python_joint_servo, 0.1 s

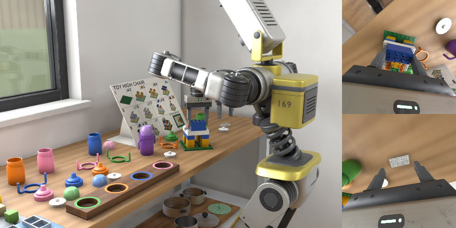R joints 72 69 -78 81 -95 85 24, 453 -457 60, 0 0 -100, -22 -98 0, 77. L joints 103 3 -104 95 -79 76 46, 368 -59 116, 1 0 -100, 68 73 1, 63. Torso joints 377. Base. Camera -529 1320 545, 59 -78 -23, -80 -60 0
right.servo_j([1.263, 1.206, -1.361, 1.407, -1.662, 1.477, 0.414])
right.gripper.move(0.077)
left.servo_j([1.790, 0.059, -1.816, 1.662, -1.375, 1.325, 0.802])
left.gripper.move(0.063)
torso.move(0.377)
base.move(0.000, 0.000, 0.000)

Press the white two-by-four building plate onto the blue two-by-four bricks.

right.servo_j([1.201, 1.185, -1.379, 1.371, -1.672, 1.401, 0.401])
left.servo_j([1.775, 0.054, -1.831, 1.656, -1.386, 1.312, 0.801])
left.gripper.move(0.053)
torso.move(0.376)
